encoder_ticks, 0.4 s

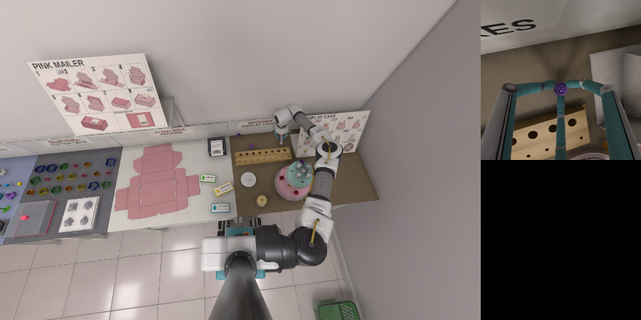R joints 84 32 -108 50 -93 69 -32, 699 -312 32, 8 -19 -98, -60 -80 10, 23, tips 0 -18 199, 14 9 200, -16 9 200. Torso joints 409. Base. Camera 50 -10 1111, 42 -1 -91, -3 -100 0
3008,2413,819,2613,990,2834,1680,23,0,-18,199,14,9,200,-16,9,200,409,0,0,2048

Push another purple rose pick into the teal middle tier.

3012,2414,819,2616,990,2838,1681,5,0,-3,194,-6,-3,191,4,-2,191,409,0,0,2048
